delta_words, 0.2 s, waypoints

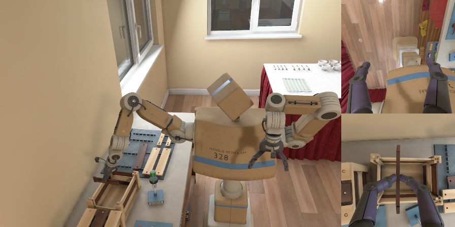R -411 1055 1144, -39 90 18, 28 -6 96, 0, tips 0 -9 145, 0 8 146. L 364 833 932, 0 100 0, -99 0 17, 126, tips 0 75 146, 0 -74 147. Base. Camera 1271, -3 50 86, 100 6 0

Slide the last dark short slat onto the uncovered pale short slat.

R right 1 up 1 away 2 tipaway 0t500525484i500462473 L right 1 up 1 away 3 tipaway 0 B533500499
